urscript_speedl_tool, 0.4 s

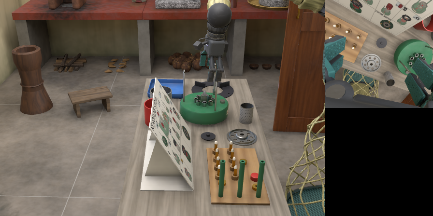R 170 602 1422, -10 99 10, -16 -12 98, 112. Camera 943, -1 47 88, 100 2 0

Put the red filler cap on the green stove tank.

speedl(in_tool([-0.070, -0.224, 0.002, 0.08, -0.04, -0.03]), a=5)
rq_move(0)
